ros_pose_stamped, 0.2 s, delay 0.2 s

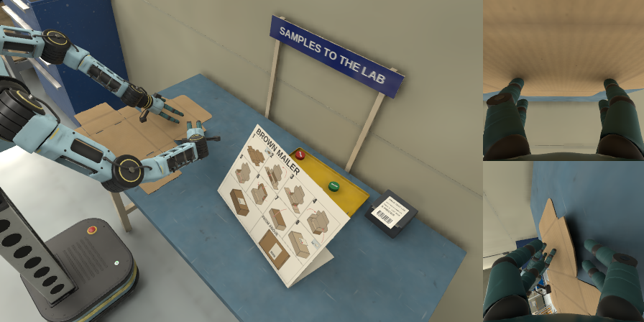R 604 -179 50, 48 72 -50, -27 -42 -86, 59, tips 18 -38 131, 19 38 131, -19 38 131, -19 -38 131. L 631 32 27, 72 0 -69, 0 100 0, 112, tips 19 67 131, 19 -66 131, -19 -66 131, -19 66 131. Base. Camera 18 -972 956, 51 45 -73, 71 -70 6
right_pose: {position: {x: 0.6036, y: -0.1787, z: 0.0496}, orientation: {x: -0.830, y: 0.249, z: -0.145, w: 0.477}}
right_gripper: {position: 0.0590}
right_thumb: {thumb_x: 0.0185, thumb_y: -0.0376, thumb_z: 0.1311}
right_index: {index_x: 0.0186, index_y: 0.0376, index_z: 0.1308}
right_middle: {middle_x: -0.0186, middle_y: 0.0377, middle_z: 0.1312}
right_ring: {ring_x: -0.0186, ring_y: -0.0380, ring_z: 0.1313}
left_pose: {position: {x: 0.6312, y: 0.0320, z: 0.0272}, orientation: {x: 0.000, y: 0.920, z: 0.000, w: 0.391}}
left_gripper: {position: 0.1117}
left_thumb: {thumb_x: 0.0185, thumb_y: 0.0668, thumb_z: 0.1313}
left_index: {index_x: 0.0186, index_y: -0.0656, index_z: 0.1309}
left_middle: {middle_x: -0.0186, middle_y: -0.0660, middle_z: 0.1312}
left_ring: {ring_x: -0.0186, ring_y: 0.0658, ring_z: 0.1312}
base: {forward: 0.0000, left: 0.0000, turn_left: 0.000}

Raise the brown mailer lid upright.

right_pose: {position: {x: 0.6043, y: -0.1794, z: 0.0483}, orientation: {x: -0.830, y: 0.249, z: -0.144, w: 0.478}}
right_gripper: {position: 0.0589}
right_thumb: {thumb_x: 0.0184, thumb_y: -0.0382, thumb_z: 0.1304}
right_index: {index_x: 0.0186, index_y: 0.0374, index_z: 0.1308}
right_middle: {middle_x: -0.0186, middle_y: 0.0371, middle_z: 0.1314}
right_ring: {ring_x: -0.0186, ring_y: -0.0380, ring_z: 0.1306}
left_pose: {position: {x: 0.6218, y: 0.0296, z: 0.0456}, orientation: {x: 0.007, y: 0.921, z: -0.002, w: 0.390}}
left_gripper: {position: 0.1106}
left_thumb: {thumb_x: 0.0206, thumb_y: 0.0602, thumb_z: 0.1332}
left_index: {index_x: 0.0186, index_y: -0.0666, index_z: 0.1309}
left_middle: {middle_x: -0.0186, middle_y: -0.0659, middle_z: 0.1313}
left_ring: {ring_x: -0.0186, ring_y: 0.0657, ring_z: 0.1313}
base: {forward: 0.0000, left: 0.0001, turn_left: 0.000}
